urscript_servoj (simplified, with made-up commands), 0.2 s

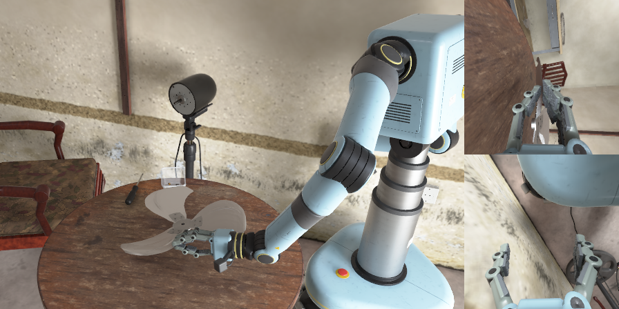R joints -10 -7 92 -7 -72 0, 267 -198 363, 0 0 -100, 0 100 0, 104. L joints -50 65 87 101 56 -116, 289 714 636, 85 51 -15, 23 -10 97, 2. Torso joints 250. Camera -400 1359 1463, 54 -66 -51, -75 -66 5
right: servoj([-0.1816, -0.1181, 1.6026, -0.1146, -1.2552, -0.0072])
right: rq_move(0)
left: servoj([-0.8754, 1.1369, 1.5146, 1.7650, 0.9741, -2.0298])
left: rq_move(249)
set_torso([0.250])

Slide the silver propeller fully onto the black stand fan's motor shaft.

left: servoj([-0.8347, 1.1255, 1.5147, 1.6884, 0.9564, -1.9648])
left: rq_move(255)
